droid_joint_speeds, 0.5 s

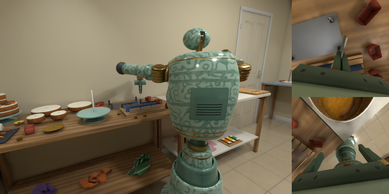R joints 121 12 -97 115 137 -95 128, 349 7 1030, 0 0 -100, 0 -100 0, 110. L joints 119 67 -114 94 129 -102 60, 488 421 974, -1 0 -100, 6 -100 0, 3. Torso joints 293. Base. Camera -807 244 1222, 97 10 -22, 9 -100 -3

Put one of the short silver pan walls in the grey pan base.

[-0.01, 0.00, 0.00, 0.00, -0.01, 0.00, 0.00, 0.00, -0.09, -0.16, -0.07, -0.41, 0.01, 0.16, 0.50, 1.00, 0.002, 0.000, 0.000, 0.000]
